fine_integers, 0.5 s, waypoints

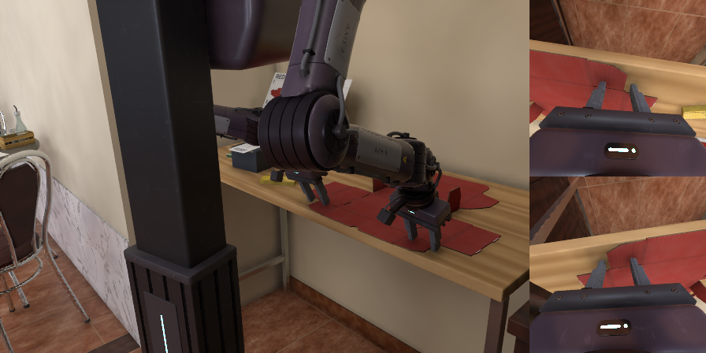R 314 -279 18, 41 -2 -91, 26 96 10, 44. L 403 31 19, 37 -19 -91, 26 96 -10, 44. Base. Camera -561 -536 481, 75 58 -33, 59 -80 -6
31370,-27917,1811,3850,26914,549,4446,40322,3133,1851,3285,27132,-2096,4396,0,0,0

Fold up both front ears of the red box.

31620,-26832,1601,3849,26903,535,4443,40000,2069,1507,3399,27097,-2094,4395,-5,1,0
